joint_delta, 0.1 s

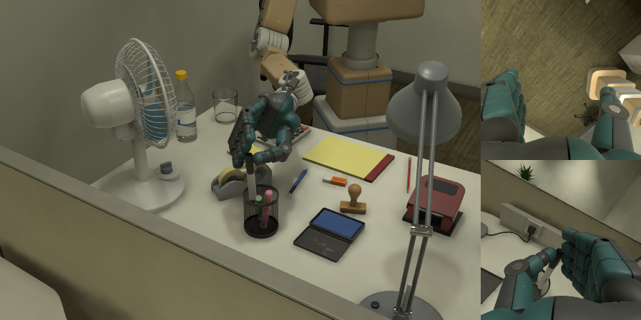R joints 20 23 78 -47 -40 135, 722 -530 206, 80 -59 -13, -50 -76 41, 9, tips 0 -23 180, 43 12 183, 14 12 183, -14 12 183, -43 12 183. L joints -58 145 41 -11 81 -132, 467 701 420, 3 0 -100, 0 -100 0, 156, tips 0 97 180, 43 -93 183, 14 -93 183, -14 -93 183, -43 -93 183. Torso joints 535. Camera 1710 -717 815, -84 14 -53, 18 98 -3

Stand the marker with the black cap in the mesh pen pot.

R496486458442526557491t500512496i500495498m500495498r500494498l500495498 L501500501499500501500
